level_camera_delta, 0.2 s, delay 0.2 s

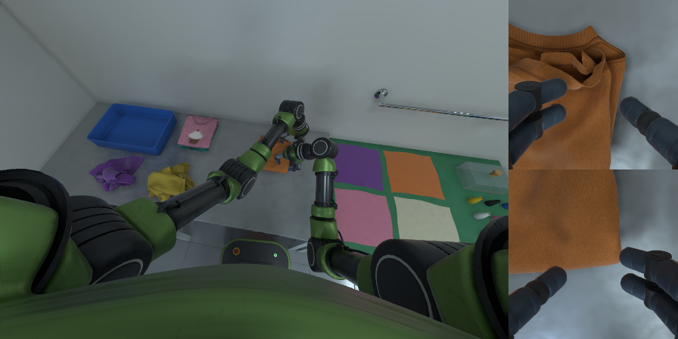R 143 710 400, -15 98 15, 94 19 -28, 42, tips 0 -30 145, 12 29 147, -12 29 146. L 176 718 541, -15 97 19, 96 19 -19, 42, tips 0 30 145, 12 -29 147, -12 -29 147. Base. Head 5 62. Camera 784, 0 88 47, 100 0 0

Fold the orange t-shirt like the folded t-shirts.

R498508494500500500499t500500500i500500500m500500500 L498527492500500500501t500500500i500500500m500500500 B500500500
